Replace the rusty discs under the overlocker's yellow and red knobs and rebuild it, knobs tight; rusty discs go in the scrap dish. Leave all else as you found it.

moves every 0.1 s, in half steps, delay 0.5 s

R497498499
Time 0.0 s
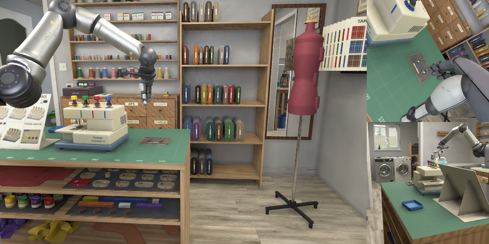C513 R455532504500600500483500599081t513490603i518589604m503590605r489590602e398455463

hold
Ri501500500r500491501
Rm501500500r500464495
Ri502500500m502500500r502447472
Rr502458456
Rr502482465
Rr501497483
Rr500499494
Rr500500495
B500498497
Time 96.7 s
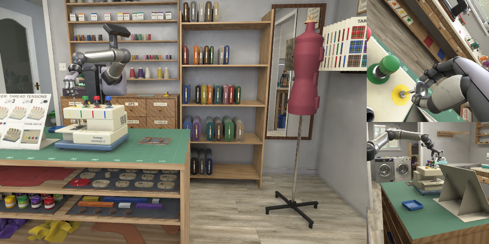C513 R356529564500600500483500401022t513522604i520556605m505557605r491535551e405478644

hold
R504498503
hold
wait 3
R499500503
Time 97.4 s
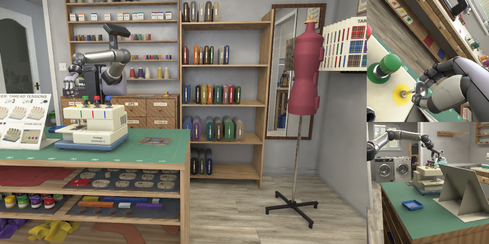C513 R356530564500600500483500402022t513522604i520556605m505557605r491535551e405478644

R499502503
R499504503
R501504502
R501504502
hold
R499502503
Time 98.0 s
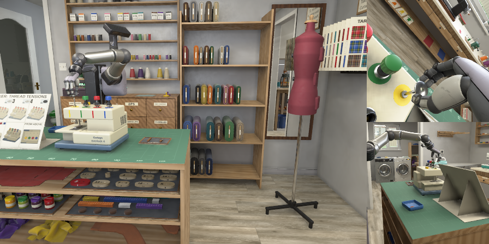C513 R357530564500600500483500401022t513522604i520556605m505557605r491535551e405478644

R499502503
R499504503
R501504502
hold
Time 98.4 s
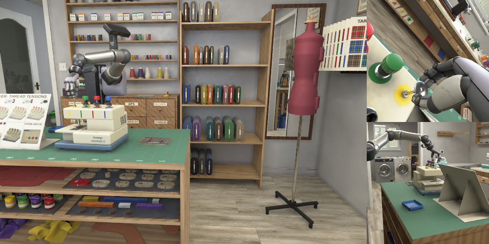C513 R357531564500600500483500401022t513522604i520556605m505557605r491535551e405478644

hold
hold
R501502502
R501506502
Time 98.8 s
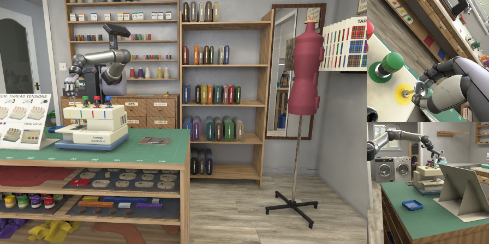C513 R357532564500600500483500402022t513522604i520556605m505557605r491535551e405478644

R501512502
R500518504
R500524504
R499528503
R501530502
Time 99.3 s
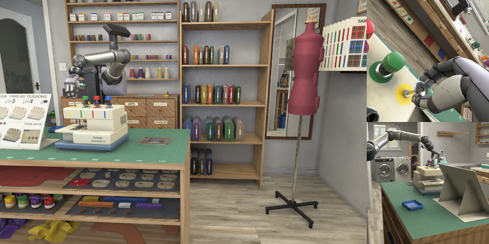C513 R357532564500600500483500402022t513522604i520556605m505557605r491535551e405479644

R501530502
R501526502
R499518503t501504500m500499500
R499510503t500501500i500499500
